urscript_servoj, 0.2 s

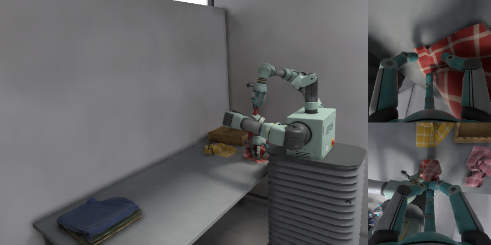R joints 140 47 -104 104 -92 110 -40, 436 -217 1140, 21 16 -96, -45 -86 -24, 1, tips 0 -9 146, 7 3 145, -7 5 146. L joints 99 -3 -104 102 -110 88 70, 367 -104 816, 0 0 -100, 99 -15 0, 55, tips 0 35 146, 31 -17 147, -31 -18 147. Torso joints 254. Base. Camera -368 1459 1492, 64 -73 -24, -76 -64 -8
servoj([2.4508, 0.8141, -1.8212, 1.8107, -1.6118, 1.9122, -0.6922]) # right
rq_move(254) # right
set_thumb([0.000, -0.009, 0.146]) # right
set_index([0.007, 0.003, 0.145]) # right
set_middle([-0.007, 0.005, 0.146]) # right
servoj([1.7256, -0.0606, -1.8131, 1.7873, -1.9211, 1.5391, 1.2154]) # left
rq_move(157) # left
set_thumb([0.000, 0.035, 0.146]) # left
set_index([0.031, -0.017, 0.147]) # left
set_middle([-0.031, -0.018, 0.147]) # left
set_torso([0.254])
set_base([0.000, 0.000, 0.0000])

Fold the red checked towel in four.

servoj([2.4510, 0.8139, -1.8213, 1.8106, -1.6121, 1.9124, -0.6913]) # right
rq_move(176) # right
set_thumb([0.000, 0.024, 0.121]) # right
set_index([-0.029, -0.017, 0.109]) # right
set_middle([0.030, -0.017, 0.107]) # right
servoj([1.7180, -0.0608, -1.8195, 1.7863, -1.9277, 1.5336, 1.2182]) # left
set_index([0.030, -0.018, 0.147]) # left
set_middle([-0.031, -0.019, 0.147]) # left
set_base([0.000, 0.000, -0.0001])
